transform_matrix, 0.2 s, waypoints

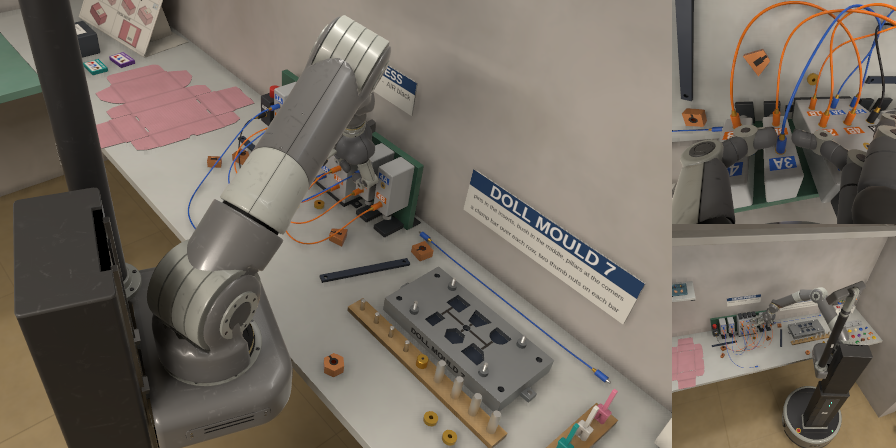R 509 546 160, 18 25 -95, -33 93 18, 17, tips 0 -20 158, 30 123 158, 0 20 159, -30 124 157. Base. Camera -22 -604 1107, 30 69 -66, 94 -35 6
matrix: -0.929 -0.326 0.176 0.509 -0.279 0.928 0.247 0.546 -0.244 0.180 -0.953 0.160; gripper: 0.017; thumb: 0.000 -0.020 0.158; index: 0.030 0.123 0.158; middle: 0.000 0.020 0.159; ring: -0.030 0.124 0.157
base: 0.000 0.000 0.000

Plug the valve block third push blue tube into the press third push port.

matrix: -0.929 -0.326 0.177 0.510 -0.278 0.928 0.246 0.546 -0.245 0.180 -0.953 0.160; gripper: 0.022; thumb: 0.000 -0.023 0.158; index: 0.030 0.126 0.156; middle: 0.000 0.021 0.160
